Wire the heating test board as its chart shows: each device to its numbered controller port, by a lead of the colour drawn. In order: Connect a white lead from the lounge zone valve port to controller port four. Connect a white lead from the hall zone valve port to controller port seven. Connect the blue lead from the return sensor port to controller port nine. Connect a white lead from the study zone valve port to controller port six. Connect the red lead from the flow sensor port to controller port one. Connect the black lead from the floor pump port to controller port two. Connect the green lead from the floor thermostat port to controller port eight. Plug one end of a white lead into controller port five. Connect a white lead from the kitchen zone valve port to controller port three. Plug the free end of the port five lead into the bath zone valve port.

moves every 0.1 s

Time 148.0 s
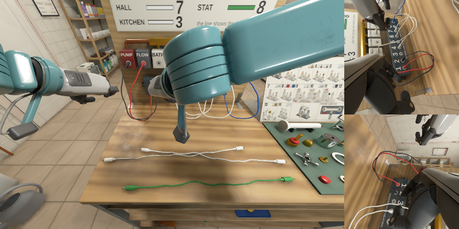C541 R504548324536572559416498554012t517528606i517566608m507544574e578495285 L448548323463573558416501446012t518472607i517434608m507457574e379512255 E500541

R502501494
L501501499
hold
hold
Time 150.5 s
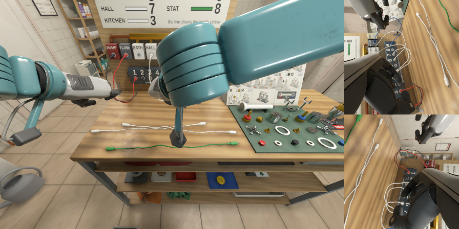C541 R505549322539572557418500557012t517528606i517566608m507544574e577495284 L449549322462573557417500444012t518472607i517434608m507457574e379512255 E500541

R513509502500505500500 L499508504500494500500
R523516504500510500500 L498517507500489500500
R532522505501514500500 L498523509501485500500
R537526506501516500500 L498527508501483500500
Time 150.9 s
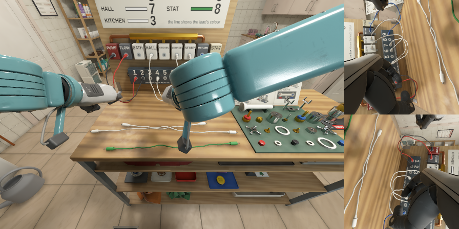C541 R516556324548572551428499569012t517528606i517566608m507544574e579497285 L447556325453573550428501431012t518472607i517434608m507457574e383511261 E500541

R539528506501517500500e510510504 L498527506501482500500
R540529506500517500500e509510504 L498528501501481500500e523496527
R540528505501517500500 L496528497501481501500
R541527502501517499500 L496527493501481501500
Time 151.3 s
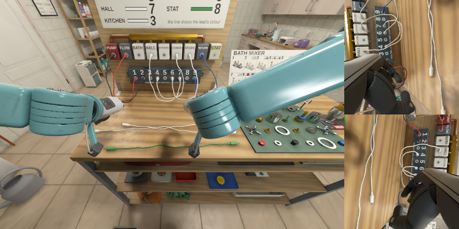C541 R533568325558572538447498585012t517528606i517566608m507544574e584502287 L445568325441572536449501414012t518472607i517434608m507457574e392510272 E500541

R543527500501517499500 L495527490501481500500
R545526497500517500500e516515501 L495526487501481500500
R546525494500517500500e518513499 L495525485501481501500
R547525492501517499500e518514499 L495525485500481501500
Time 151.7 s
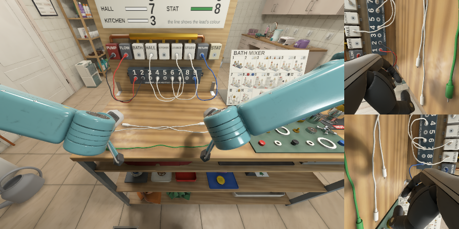C541 R552579323566571523469498595012t517528606i517566608m507544574e591508288 L443579319433571520474503403012t518472607i517434608m507457574e401513282 E500541

R545525492501517499500e518516499 L495526487500481501500
R538526493500517499500e513518501 L496526489500482501500e527511518
R529526495500515500500e507519505 L498526492501483501500e526506517
R517522497501511500500e501515506 L499521495501487500500e519506512
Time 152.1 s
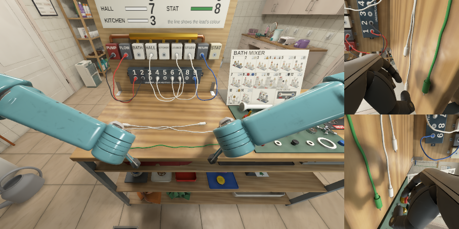C541 R567590320570571508491497600012t517528606i517566608m507544574e597515288 L441590314429571503499504400012t518472607i517434608m507457574e411518290 E500541

R507516498501507499500 L499516497500492500500
R501508500 L499509499
R500502501500501500500 L500503500500499500500
hold
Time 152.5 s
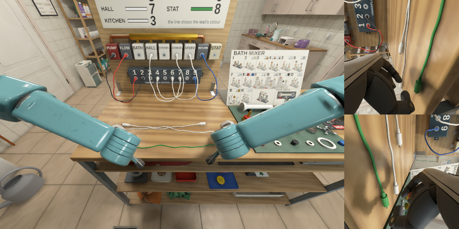C541 R568593320571570506495497600012t517528606i517566608m507544574e596518290 L441593313429571499504503400012t518472607i517434608m507457574e414521292 E500541

hold
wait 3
R499500500 L499500501
hold
hold
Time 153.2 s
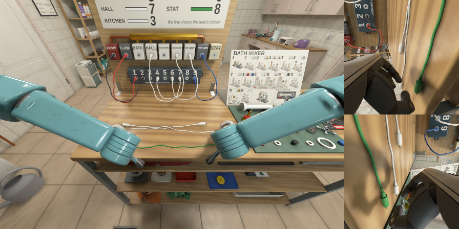C541 R568593320571570506495497600012t517528606i517566608m507544574e596518290 L441593314429571499504503400012t518472607i517434608m507457574e414521292 E500541

hold
R500505500 L500505500
R499512500 L500511499499499500500
R499518500499500500500 L501517499
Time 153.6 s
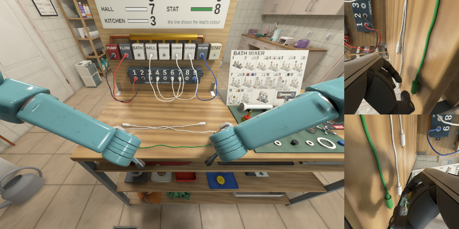C541 R567596320571571506495497600012t517528606i517566608m507544574e595520291 L441596313429571498505503400012t518472607i517434608m507457574e414522293 E500541

R499519500 L501520499
R500517500500499500500 L500517499
R500512500t500503500i500497500 L499512499t500497500i501503500
R500507500t500505500i500495500 L500507499t500495500i501505500
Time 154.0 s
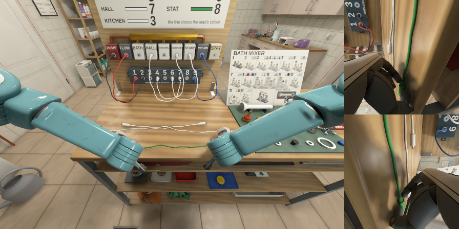C541 R567602320571570506494497600010t516529606i517565608m507544574e594525293 L441602313429571498505503400010t517471606i518435608m507457574e416527295 E500541

hold
Ri501495500 L500503501i500505500
Ri500495500 Li500505500
Ri501495500
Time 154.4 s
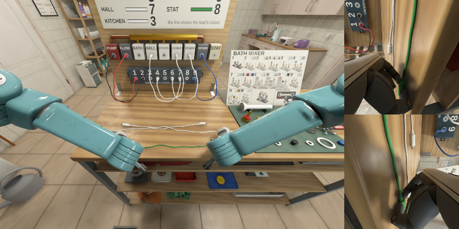C541 R567602320571571507494496600005t516533606i518562608m507544574e594525293 L441602313429571499505503400005t516468606i518439608m507457574e416528295 E500541

Rt501502500i501494500 Lt501498500i500505500
Rt501503500 Lt501497500i501505500
R501503499t501500500i501497499 L499502499t501500500i501505500
R501499499t501501499i501497498m500500499 L499498499t501499499i500503499
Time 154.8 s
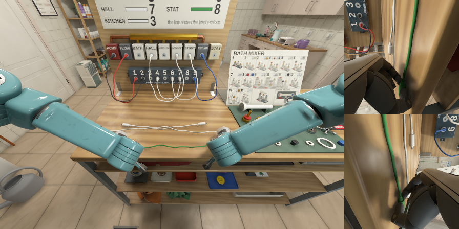C541 R567601320571571507494496600003t517534607i518560609m507544574e594525293 L441602313429571499505503400002t517466607i518441608m507457574e416527295 E500541

R501493499t501505497i501494496m500500497 L499493499t501496497i501505496m500500497
R501482499t501508496i501492496e503485495 L500481500t501492495i501507495e498485496
R500473499t501505498i501495498m500500497e503480492 L500473500t501495497i501504497m500500497e501474494
R500473499t500502499i500497499m500500497e505481492 L500473500t500498499i500502499m500500497e502469492
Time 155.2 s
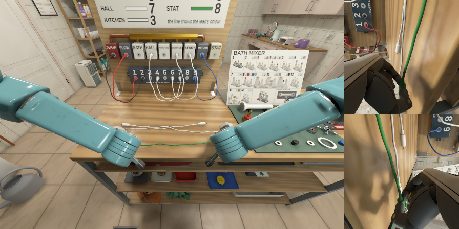C541 R567593320571571506494497600002t518534606i519559608m507544571e595520291 L441593313429571499505503400002t518466606i518441607m507457571e415521293 E500541

R500479500m500500497 L500479499m500500497e501476493
R500489500m500500497 L500489500m500500497
Rt500504498i501496498m500500497 L500497501500499500500t500497499i501504499m500500497
L500500500
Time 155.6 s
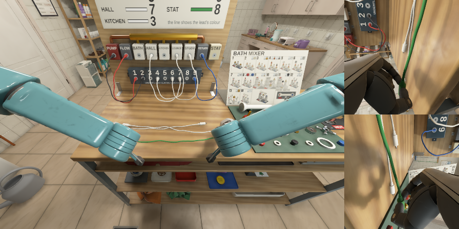C541 R567590320571571506494497600003t518534606i518559608m507544567e596516289 L441590313429571498506503400002t518466606i518441608m507457567e415516291 E500541

Rm500500497 Lm500500497
hold
hold
R500494501 L500495501m500499499
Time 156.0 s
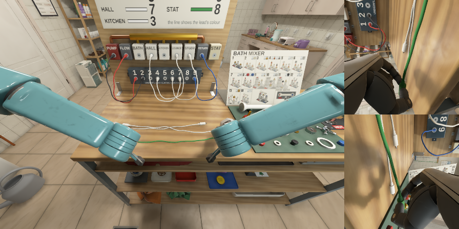C541 R567590320571570506494497600002t518534606i519559608m507544565e596516289 L441589313429571498506503400002t518466606i519442608m507457564e415516291 E500541

R500487500 L500487500
R500475500 L500475500e496480490
R500466500 L500466500e498467484
R501461500 L500461500e497467481
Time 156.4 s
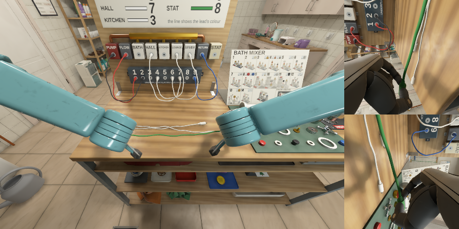C541 R567578320571571506494497600002t518534606i519559608m507544565e599511285 L441578313429571498506503400003t518466606i519442608m507456564e414507287 E500541

R500462500 L500462499e494474482
R500471500 L500471499i500504498e496481486
R500481500m500501499 L500481501e499484489
R500491500 L500491501
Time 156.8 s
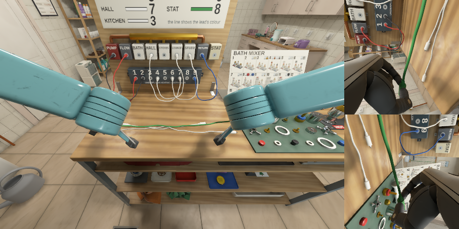C541 R567568320571571506494497600003t518534606i519559608m507544565e601505281 L441568313429571498506503400003t518466606i518442608m507456564e413499281 E500541

L500497500
hold
L500500500
hold
B504498500
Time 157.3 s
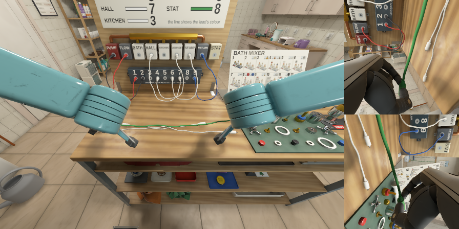C541 R567567320571571506494497600003t518534606i519559608m507545564e601504280 L441567313429571498506503400003t518466606i518442608m507456564e413498280 E500541

B514493500
B527485500
B539478500
B546474499
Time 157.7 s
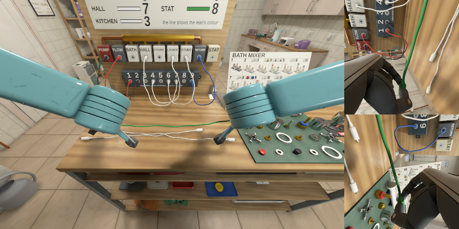C541 R567567320571571506494497600003t518534606i519559608m507545564e599504278 L441567313429571498506503400003t518466606i518442608m507456564e411498278 E500541

B547474499
B542477500
B532483500
B518490500
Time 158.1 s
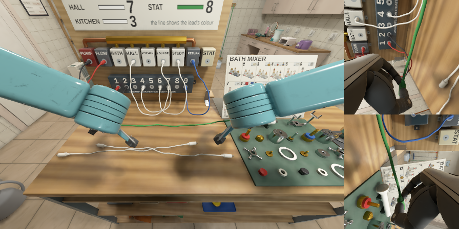C541 R567567320570571506494497600003t518534606i519559608m507545564e600504279 L441567313429571498506502400003t518466606i518442608m507456564e412498279 E500541

hold
hold
hold
hold
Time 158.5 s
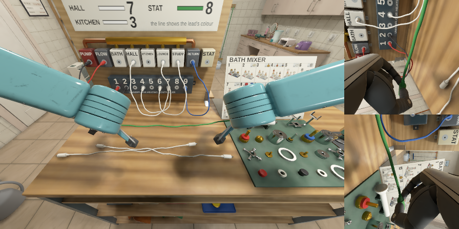C541 R567567320571571506494497600003t518534606i519559608m507545564e601504280 L441567313429571498506503400003t518466606i518442608m507456564e413498281 E500541

hold
hold
hold
hold
R499494501500498500500t500505498i501495498 L503495501500502500500t499496498i501505497
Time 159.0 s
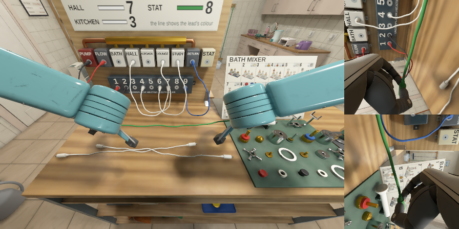C541 R567567320571571506494497600003t518534606i519559608m507545564e601504280 L441567313429571498506503400003t518466606i518442608m507456564e413498280 E500541

R498487501500496500500t500508496i501492496 L507489501500504500500t500492496i502508495
R496480502500492500500t501510495i502490495 L515486503500509500500t500491495i502510494
R494476504501488501500 L523488506499514500500t500490495
R492476506501484501500m500500499 L530493509499517499500m500499499
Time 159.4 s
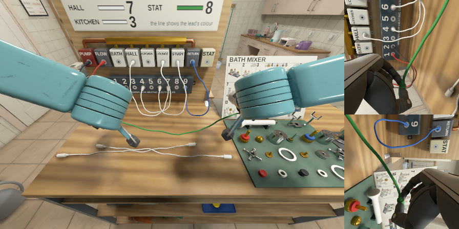C541 R565558321569571516481496598003t517534606i520558608m507545564e604502276 L449562315430571508490502400002t517466606i518442608m507456564e414495279 E500541

R491479507501482501500 L533498510499519499500
R491480508500481500500 L535501511499520499500e511500505
R491481508500481501500t501511495i500489494 L535502511498520500500t502488494i503513493e511498504
R491481508500481501500t501513493i501487492 L535501511498520500500t502486493i503514491
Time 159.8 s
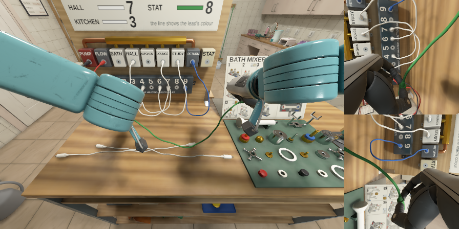C541 R561550325561571534455496589003t517534606i518558608m507545563e611501270 L463562320435571526463500407002t516466606i521442608m507455563e419495281 E500541

R491481508500481501500t502515492i502485491e515502484 L534501511499520500500t502484492i502516490
R490483510500481501500t503518490i504483489 L534502511499520499500t503482490i501517488
R490486511500482501500t503519488i503482487 L534504511499521499500t503480488i502519486
R491491514500482501500t503521487i503480486 L535508511499521500500t504479487i503520485
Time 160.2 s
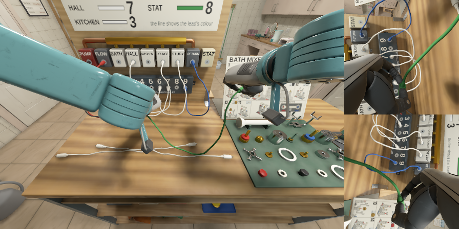C541 R557544329551572547436496576002t517534606i518558608m507545563e617503265 L476563325443572540441498419002t516466606i519442608m507455563e422497284 E500541

R491494517500481501500 L534510511499520500500
R491496518500481502500 L535510511499520500500e509508508
R491496519500481502500i505480485 L535511511499520500500
R491496519500481501500 L534511511499520500500
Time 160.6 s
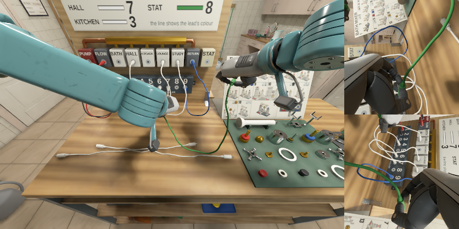C541 R552541338533573560416494553002t517534607i518558609m507545563e620508264 L493568330458572555418496442002t516466606i519442608m507455563e426501288 E500541

R491496519500481501500 L533511512499520500500
R491497520500482501500e500505504 L532510514499520500500
R491497522500482501500e497503507 L529510518499520500500
R492499527501483501500e494505512 L520509529499519500500
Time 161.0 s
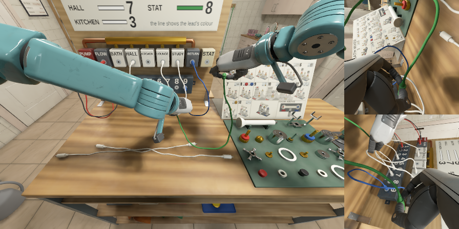C541 R547540347516573566405494530002t517534607i518558609m507545563e620510266 L507572337474573563405495468002t516466606i519442608m507455563e429506292 E500541

R493501533501484501500 L511507541499518500500
R495503537500484501500 L504505551499516501500
R495503538500485501500 L500504555499516501500e509505504
R496503536500487500500 L499502553499514500500e514506505
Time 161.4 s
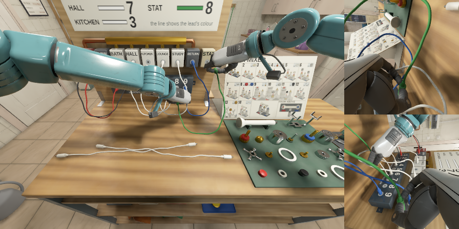C541 R544541362500574567401492509002t517534607i518558609m507545563e615515275 L509574358488574566401492491002t516466606i519442608m507455563e431510294 E500541

R496502534500489500500 L500500549500511499500e508522509
R497502532500492500500 L499501544501508500500e505538514
R498501532501495500500 L498501539501506500500e508538513
R499501526501497500500 L499501530500504500500
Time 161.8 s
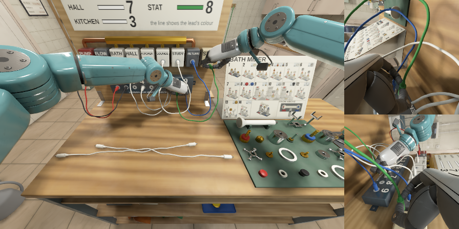C541 R543542376493574567400492498002t517534607i518558609m507545563e605520285 L510574375496574567400493501003t516466606i519442608m507455563e434522298 E500541

R500499518 L500499520
R500500509 L500500510
R500500504t502520488i504481487 Lt504480488i504519487
Rt502516491i503485490m500501499 L500500501501500500500t503483491i503516490m500500499
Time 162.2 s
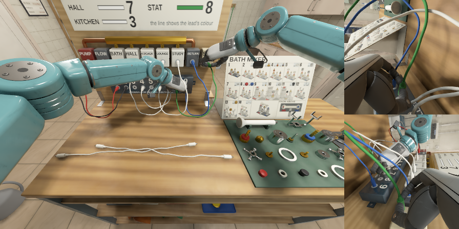C541 R543542379492574567400492498002t517534607i518558609m507545563e601522288 L510574379496574567400493502003t516466607i519442608m507455563e437527299 E500541

Rt501512494i502488493m500501498 Lt503485492i503515491
Rt501510495i501490494m500500499 Lt503482490i503517489
Lt504480488i504518487
Lt504478487i505520486
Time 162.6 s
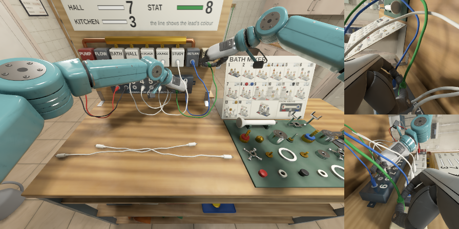C541 R543542379492574567400492498003t517534607i518558609m507545562e601522288 L510574379496574567400493502002t517466607i519442609m507455562e437527299 E500541

R501499500 L500500499t504478486i504521485
hold
L500500499t503479487i504519487
Lt502483490i503516490
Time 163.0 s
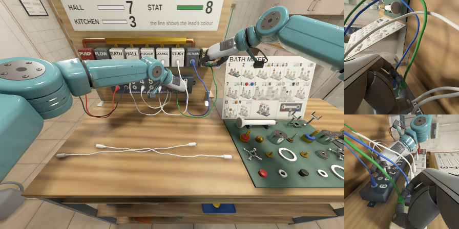C541 R543542379492574567400492498003t517534607i518558609m507545562e601522288 L510574379496574567400493502003t517466607i519442609m507455562e437527299 E500541

Lt502487493i502512493m500500499
Lt502489494i502511494
Lm499500500
R500500501 L500500501499501500500m500500501
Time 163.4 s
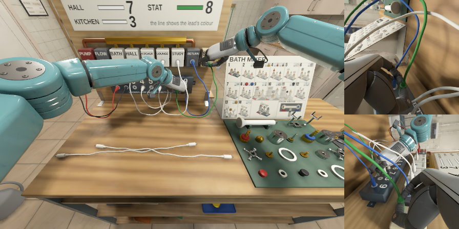C541 R543542379492574567400492498003t517534607i518558609m507545562e601521288 L510574379496574567400493502002t517466607i520442609m506455561e437526299 E500541

R500500502500501500500 L500500503
R500501504 L500500505498501500500
R500501506500501500500 L500499507t502488494i500512493
R500501506500501500500 L500499506498501500500t502486492i501514491
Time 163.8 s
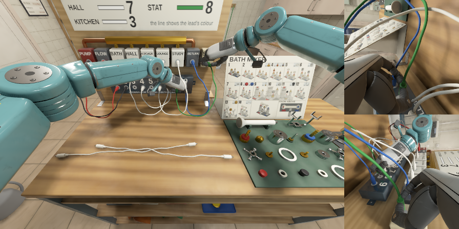C541 R543542381493574567400492499003t517534607i518558609m507545562e600522289 L510574381497575566400493504003t517466607i519442609m507455562e439529300 E500541

R499500505 L500500506t501488494i500512493
R500500505 L499500505t502485492i503514492
R500500504 L500501504t501488494i502511494
R501500504 L499500504
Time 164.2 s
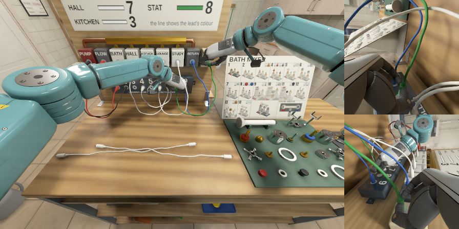C541 R543542383494574567400492499003t517534607i518558609m507545562e598522290 L510574383498576565400493504003t517466607i518442609m507455562e441531300 E500541

R500500504 L499501504t502486492i503513492
R500501503t502512493i503488492m500500501 Lt502484491i503515491
Rt502515492i503486491 Lt502482490i504517489
Rt502517490i503484489 Lt502480488i504518488
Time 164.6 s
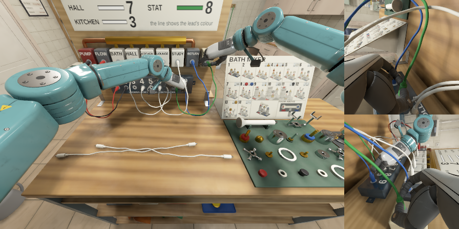C541 R544542384494574567400492499002t517534606i521558608m507545562e597522290 L510574383498576565400493504003t518466607i519442609m507455562e442531300 E500541

Rt502514492i500486491 Lt502478486i504520486
Rt503517490i502484489 Lt503477485i505521485
Rt503519489i504482488
Rt503521487i504481487
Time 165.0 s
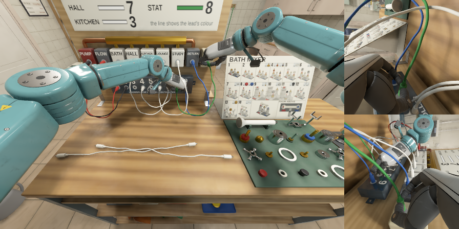C541 R543542383493574567400492499003t517534607i518558608m507545563e597522291 L510574383498576565400493504003t518466607i518442609m507455562e442531300 E500541

Rt503522486i505480486
R501500502 L499500502
R502499502
R502499504 L499500504
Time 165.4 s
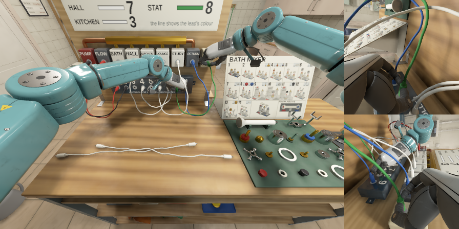C541 R543542383493574567400492499003t517534607i518558608m507545563e597522291 L510574383498576565400493504003t518466607i518442608m507455562e442531301 E500541

R502499506 L498500506
R502501508 L498501508
R503502509 L497502508
R503501507 L497501507
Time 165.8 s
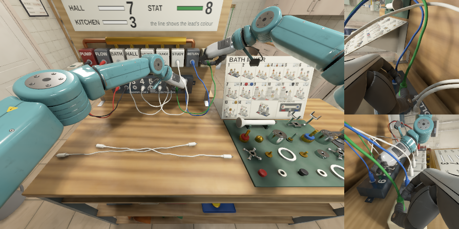C541 R543541385493574567400492499003t518534607i518558608m507545563e595523292 L510574385498576565400493505003t519466607i518442608m507455562e444532301 E500541

hold
hold
R503502506 L496501507
R503502507 L495501508
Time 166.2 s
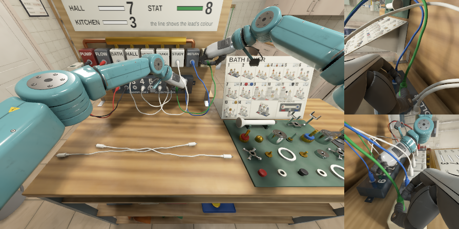C541 R543541385493574567400492499003t518534607i518558608m507545563e595523292 L510574385498576565400493505003t520466607i518443608m507455562e445533301 E500541

R503502510 L495501510
R504503511 L496502512
R504503511
hold
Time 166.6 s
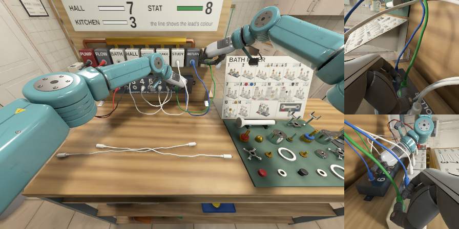C541 R543541387493574567400492499003t520534607i518558608m507545563e593523293 L510574387498576565400494505002t521466607i518442608m507455562e447534301 E500541

R503503506
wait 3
Rt499512494i502489495 Lt499479487i504519488m500501501
Rt500499500i500499500 Lt498487493i502510494m500501505
R503503505i500501500 L496502505t497498498i500500498m500502508
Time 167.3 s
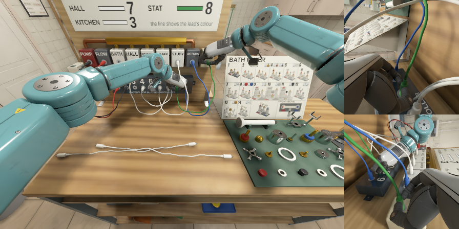C541 R544541387493573568400492499003t520534606i518559608m507545563e593523293 L510574387498576565400494505002t521466607i518442608m507456565e447533301 E500541

R502503504t500498500i500502500 Lt497502500i500496500m500500506
R501502501t500497501i500502500 L497501503t497503500i500496500m500500503
R500500499t500498500i500501500 L499501500t498503500i500497500m500500502
R499499498 L500500498t498503500i499497500m499500505
